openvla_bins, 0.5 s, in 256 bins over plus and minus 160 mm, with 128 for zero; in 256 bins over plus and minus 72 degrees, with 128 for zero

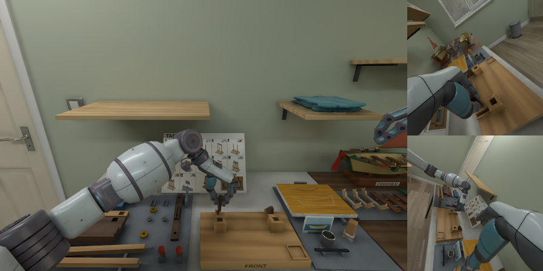R 510 33 445, -17 88 45, -80 -39 46, 119, tips 21 -14 152, 30 130 154, 6 130 155. L 59 238 688, 0 94 35, -100 0 -1, 4, tips 22 -47 153, 30 -71 154, 5 -71 154. Base. Head 0 20. Camera 1389, 0 -94 -34

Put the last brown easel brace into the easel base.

128 128 128 128 128 128 255 128 128 128 128 128 128 128 128 128 126 148 135 128 131 123 0 128 128 128 128 128 128 128 128 128 128 128 128 128 128
